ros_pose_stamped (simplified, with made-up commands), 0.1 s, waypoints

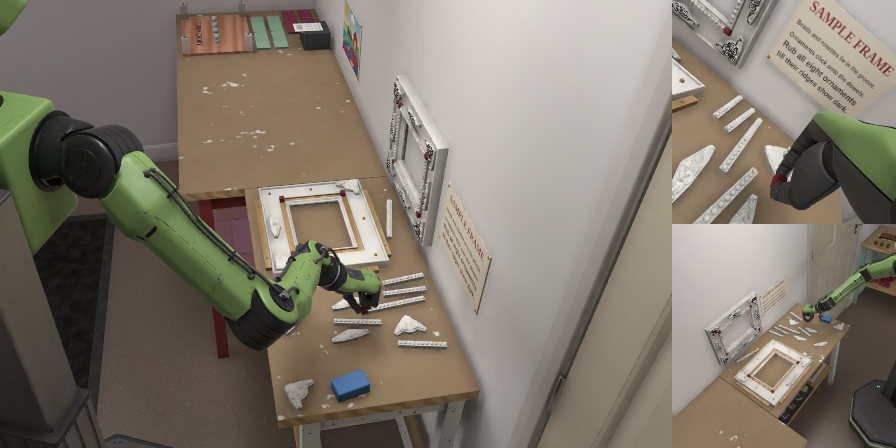R 348 -573 95, 4 -14 -99, 51 -85 14, 2, tips 15 34 125, 16 58 127, 7 44 65, -10 42 57. Base. Camera -649 -705 1171, 75 15 -64, 23 -97 3
pose: {position: {x: 0.3482, y: -0.5733, z: 0.0946}, orientation: {x: 0.961, y: 0.266, z: 0.002, w: 0.075}}
gripper: {position: 0.0020}
thumb: {thumb_x: 0.0148, thumb_y: 0.0339, thumb_z: 0.1248}
index: {index_x: 0.0162, index_y: 0.0577, index_z: 0.1265}
middle: {middle_x: 0.0065, middle_y: 0.0441, middle_z: 0.0645}
ring: {ring_x: -0.0100, ring_y: 0.0418, ring_z: 0.0570}
base: {forward: 0.0000, left: 0.0000, turn_left: 0.000}

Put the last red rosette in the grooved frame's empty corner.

pose: {position: {x: 0.4168, y: -0.5905, z: 0.0946}, orientation: {x: 0.984, y: 0.170, z: -0.015, w: 0.047}}
gripper: {position: 0.0000}
thumb: {thumb_x: 0.0159, thumb_y: 0.0457, thumb_z: 0.1210}
index: {index_x: 0.0177, index_y: 0.0467, index_z: 0.1222}
middle: {middle_x: 0.0065, middle_y: 0.0449, middle_z: 0.0633}
ring: {ring_x: -0.0100, ring_y: 0.0417, ring_z: 0.0570}
base: {forward: 0.0000, left: 0.0000, turn_left: 0.001}
